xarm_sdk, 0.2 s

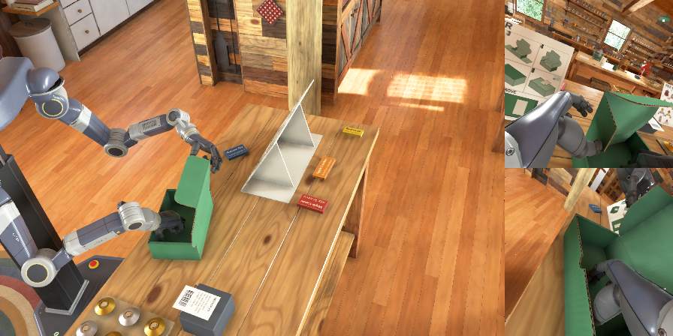R 521 -38 18, 1 0 -100, 48 88 0, 45, tips 14 17 124, 24 76 126, 6 77 126, -10 40 66, -22 39 60. L 614 140 168, 9 -86 -49, -100 -7 -6, 54, tips 15 -12 124, 24 -80 125, 6 -80 125, -10 -40 66, -21 -39 60. Base. Camera 1070 -938 1169, -19 73 -66, 98 18 -9
right.set_servo_cartesian([521.3, -37.8, 17.6, 179.9, 0.6, 151.3])
right.set_gripper_position(400)
right.move_thumb(13.9, 16.7, 124.5)
right.move_index(23.6, 76.4, 125.6)
right.move_middle(6.1, 77.3, 125.5)
right.move_ring(-9.5, 40.0, 65.7)
right.move_little(-21.7, 38.6, 59.7)
left.set_servo_cartesian([613.7, 139.7, 167.9, -172.8, -60.1, -92.0])
left.set_gripper_position(474)
left.move_thumb(14.6, -11.7, 124.4)
left.move_index(23.6, -80.3, 125.4)
left.move_middle(6.3, -80.2, 125.3)
left.move_ring(-9.6, -40.1, 66.2)
left.move_little(-21.3, -39.3, 59.7)
base.move(0.0, 0.0, 0.0)

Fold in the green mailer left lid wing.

right.set_servo_cartesian([519.0, -40.1, 1.2, 181.5, 0.3, 151.7])
right.set_gripper_position(403)
right.move_thumb(10.1, 17.2, 124.4)
right.move_index(25.6, 79.4, 125.6)
right.move_middle(5.6, 76.9, 126.1)
right.move_ring(-9.6, 40.0, 65.7)
right.move_little(-21.5, 38.6, 59.7)
left.set_servo_cartesian([618.5, 118.6, 171.1, -173.1, -60.2, -91.7])
left.set_gripper_position(493)
left.move_thumb(16.8, -9.8, 124.5)
left.move_index(23.3, -80.8, 125.5)
left.move_middle(7.0, -80.8, 125.4)
left.move_little(-21.0, -39.3, 59.5)
